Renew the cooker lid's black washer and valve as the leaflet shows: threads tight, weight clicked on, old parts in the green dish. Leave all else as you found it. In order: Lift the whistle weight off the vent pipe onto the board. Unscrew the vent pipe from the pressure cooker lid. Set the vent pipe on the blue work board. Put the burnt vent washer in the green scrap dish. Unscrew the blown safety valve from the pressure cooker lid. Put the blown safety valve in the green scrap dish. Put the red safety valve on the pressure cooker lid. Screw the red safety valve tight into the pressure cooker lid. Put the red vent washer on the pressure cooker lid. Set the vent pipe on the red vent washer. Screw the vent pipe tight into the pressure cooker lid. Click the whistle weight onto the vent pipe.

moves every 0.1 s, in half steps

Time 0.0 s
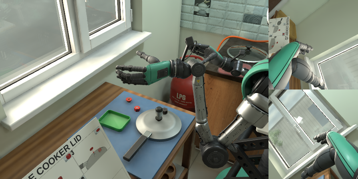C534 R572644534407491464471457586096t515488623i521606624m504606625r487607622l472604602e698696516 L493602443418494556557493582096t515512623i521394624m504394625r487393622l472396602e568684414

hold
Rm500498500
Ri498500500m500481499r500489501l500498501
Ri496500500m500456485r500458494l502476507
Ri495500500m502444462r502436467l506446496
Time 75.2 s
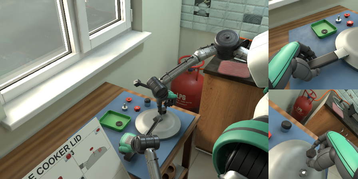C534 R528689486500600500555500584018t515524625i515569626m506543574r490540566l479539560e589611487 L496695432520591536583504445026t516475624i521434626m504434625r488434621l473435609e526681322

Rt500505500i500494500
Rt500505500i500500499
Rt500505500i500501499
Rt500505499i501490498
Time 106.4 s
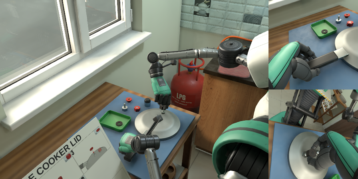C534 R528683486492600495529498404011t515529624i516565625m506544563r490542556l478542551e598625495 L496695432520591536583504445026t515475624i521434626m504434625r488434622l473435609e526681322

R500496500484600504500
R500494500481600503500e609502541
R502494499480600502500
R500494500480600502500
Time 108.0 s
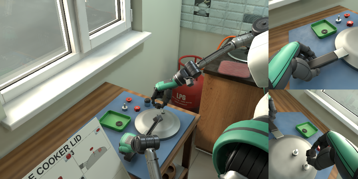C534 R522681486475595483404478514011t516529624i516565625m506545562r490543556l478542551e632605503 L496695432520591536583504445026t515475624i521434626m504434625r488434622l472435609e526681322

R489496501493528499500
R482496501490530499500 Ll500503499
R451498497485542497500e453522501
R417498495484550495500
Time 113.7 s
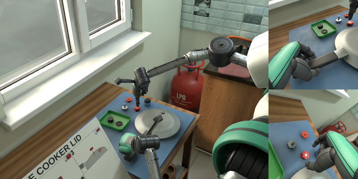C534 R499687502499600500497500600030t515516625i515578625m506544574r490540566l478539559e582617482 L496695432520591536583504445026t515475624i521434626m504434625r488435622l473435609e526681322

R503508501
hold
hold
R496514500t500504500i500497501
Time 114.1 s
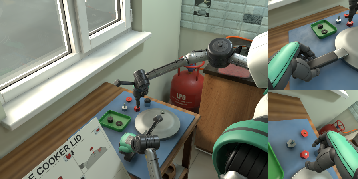C534 R499688502500600500498500600030t515516625i515578625m506544574r490540566l478539559e582617481 L496695432520591536583504445026t515475624i521434626m504434625r488435622l473435609e526681322

R494528501t500505500i500495501
R496536500
R497532499t500505499i500496499
R499528498t500501500i500499500
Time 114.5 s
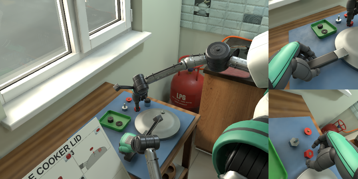C534 R498695502500600500498500600023t515521625i515573626m506543574r490540566l478539559e580621480 L496695432520591536583504445026t515475624i521434626m504434625r488435622l473435609e526681322

R500520500
Rt500499500 Ll499502500
R500502500
hold
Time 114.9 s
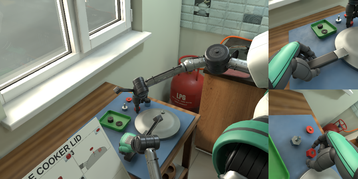C534 R498697502500600500498500600022t515521624i515573626m506543574r490540566l478539559e580623480 L496695432520591536583504445026t515475624i521434626m504434625r488435622l472435609e526681322

Rt500506500i500493499
R500500500t500511500 Li500517494l501503499
Ri500493500
Rt500504500i500496500
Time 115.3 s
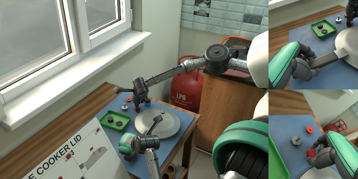C534 R498698502500600500498500600011t515529625i515568626m506543574r490540566l478539559e580623480 L496695432520591536583504445026t515475624i522434625m504434625r488435622l472436609e526681322

Rt500501499
Rt501509497i501490497m500500498r500500498l501500499
Rt502517495i502483495m500500497r500500497l501500497
Rt502519494i503482494m500500497
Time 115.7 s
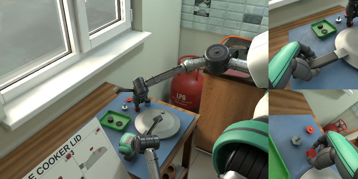C534 R498698502500600500498500600009t515530624i515566625m506544572r490540563l479539558e580623480 L496695432520591536583504445026t515475624i522434625m504434625r488435622l472436609e526681322

Rt502520494i503481494m500500497r500500497 Lt499469489l500502500
Rm500500497r500500497l501500498
Rm500500497l501500498
Rm500500497r500500497l500500498
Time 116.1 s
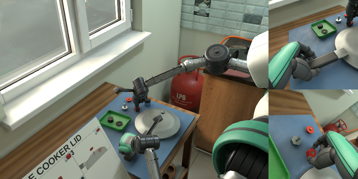C534 R498698502500600500498500600009t515530624i516566625m506544568r490540560l479539555e580623480 L496695432520591536583504445026t515475624i522434625m504434625r488435622l472436609e526681322

Rm500500497l500500498
R500492500
R500482500m500500497r500501498l500501498
R505464497
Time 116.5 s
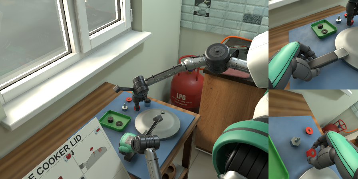C534 R498695502500600500498500600009t515530624i516566625m506544565r490541558l479540553e580622480 L496695432520591536583504445026t515475624i522434625m504434625r488435622l472436609e526681322

R512446493e513460511
R521432488500486500500m500501498r499501499l500501499
R533428484499456498500
R541440480499428498500
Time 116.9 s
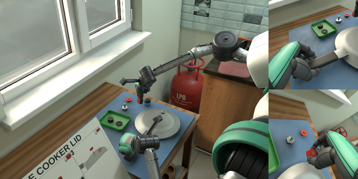C534 R503682499500600501478499597009t515530624i516566625m506545562r490542557l478541552e587612486 L496695432520591536583504445026t515475624i522434625m504434625r488435622l472436609e526681322

R540460478497408499500r500501499l500501499e603458562
R538480477497400499500e606476556
R534490479497396499500e601492547 Lt500468488l501503499
R533494482497398499500e592506539
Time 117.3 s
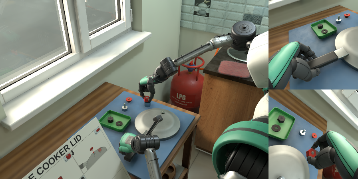C534 R510677495501600500419500559010t515530624i516566625m506545562r490542556l478542551e608606498 L496695432520591536583504445026t515475624i522434625m504434625r488435622l472436609e526681322

R530496484498402501500e578516530
R528500485498406501500e560522522
R526502486498410501500e546534518 Lt499469489l501502500
R523496488498414501500e531546515
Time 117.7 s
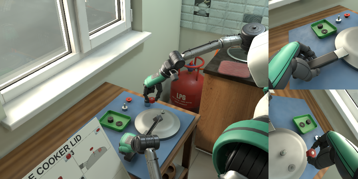C534 R516677491500600501400500497010t515530624i516566625m506545562r490542556l478542551e621610503 L496695432520591536583504445026t515475624i522434625m504434625r488435622l473436609e526681322

R524500485498412501500e519578514
R525500487498408501500e505578509
R526502488497404499500
R525500487497398499500
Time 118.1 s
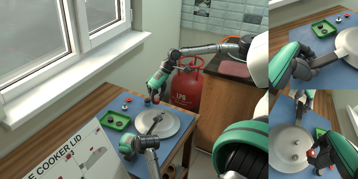C534 R522677489500600501423501436010t515530624i516566625m506545562r490542556l478542551e622623505 L496695432520591536583504445026t515475624i522434625m504434625r488435622l473436609e526681322

R524502485497396499500
R522502486497396499500e430514481
R518502488499396498500e419504473
R515500490499394498500e413498466
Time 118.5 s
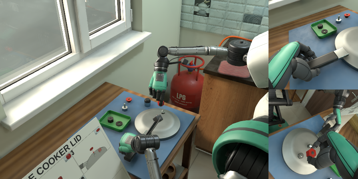C534 R526677486499600501487501401010t515530624i516566625m506545562r490542556l478542551e610627501 L496695432520591536583504445026t515475624i522434625m504434625r488435622l473436609e526681322

R514500492498394496500e411492458
R512500493498396496500e415490453 Lt500468488
R506500494501396497500e422492449
R503502496501396497500e428492448
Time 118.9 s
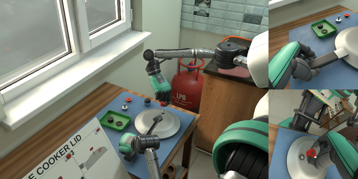C534 R528677485499600500558501418010t515530624i516566625m506545562r490542556l478542551e593625492 L496695432520591536583504445026t515475624i522434625m504434625r488435622l473436609e526681322

R501500497501396497500e436472450
R502500499501396497500e453448455
R500500500501406497500e468450463
R502500499501422497500
